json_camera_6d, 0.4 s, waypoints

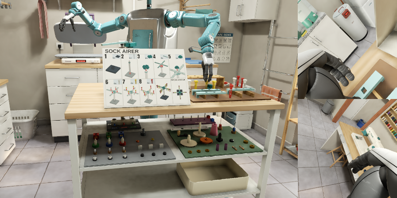R -657 -565 1843, -2 96 27, -59 21 -78, 96, tips 15 -12 123, 21 106 124, 4 106 125. L 309 -111 1216, -1 96 28, -5 -28 96, 32, tips 15 -23 124, 24 -70 125, 7 -70 126. Base. Camera 1208, 2 -96 -27
{"right": {"position": [-0.657, -0.565, 1.843], "rotation": [0.809, 0.175, -0.561, -0.588, 0.206, -0.782], "gripper": 0.096, "thumb": [0.015, -0.012, 0.123], "index": [0.021, 0.106, 0.124], "middle": [0.004, 0.106, 0.125]}, "left": {"position": [0.309, -0.111, 1.216], "rotation": [-0.999, 0.005, -0.047, -0.047, -0.277, 0.960], "gripper": 0.032, "thumb": [0.015, -0.023, 0.124], "index": [0.024, -0.070, 0.125], "middle": [0.007, -0.070, 0.126]}, "base": [0.000, 0.000, 0.000]}

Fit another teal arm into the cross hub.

{"right": {"position": [-0.657, -0.565, 1.843], "rotation": [0.809, 0.175, -0.561, -0.588, 0.206, -0.782], "gripper": 0.096, "thumb": [0.015, -0.012, 0.123], "index": [0.021, 0.106, 0.124], "middle": [0.004, 0.106, 0.125]}, "left": {"position": [0.322, -0.076, 1.206], "rotation": [-0.981, 0.032, -0.190, -0.191, -0.266, 0.945], "gripper": 0.032, "thumb": [0.015, -0.023, 0.124], "index": [0.024, -0.071, 0.125], "middle": [0.007, -0.070, 0.125]}, "base": [0.000, 0.000, 0.000]}
